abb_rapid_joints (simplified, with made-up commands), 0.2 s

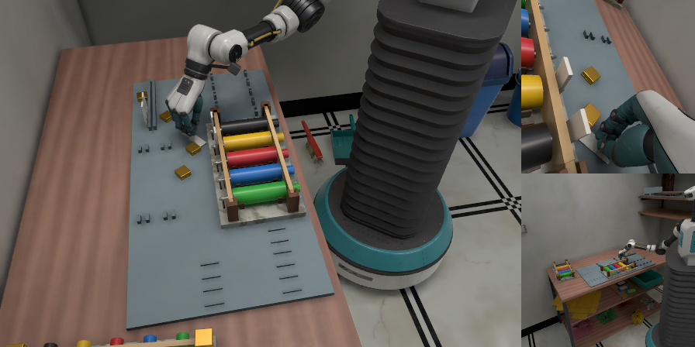R joints 24 29 73 29 -62 -4, 552 -461 867, 0 0 -100, 100 -9 0, 0, tips 16 42 124, 24 51 125, 6 50 125, -10 41 61, -21 40 55. Torso joints 408. Base. Camera 1210 128 1621, -59 -34 -73, -50 87 -1
MoveAbsJ [24.4,29.2,72.5,28.8,-61.6,-4.0], v10, fine, tool0;
g_MoveTo 0.0;
Set_thumb [15.6,42.4,123.9];
Set_index [23.6,51.5,125.5];
Set_middle [6.4,49.9,125.4];
Set_ring [-10.0,41.0,60.8];
Set_little [-21.3,40.4,55.0];
Set_torso [408.1];
Set_base [0.0,0.0,0.0];

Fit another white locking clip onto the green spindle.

MoveAbsJ [24.4,28.7,70.8,28.8,-60.0,-4.7], v60, fine, tool0;
Set_thumb [15.5,46.1,122.6];
Set_index [22.9,49.0,124.6];
Set_middle [6.2,47.5,124.0];
Set_ring [-10.1,40.6,61.4];
Set_little [-20.5,40.0,55.6];
Set_base [-0.1,0.2,0.0];
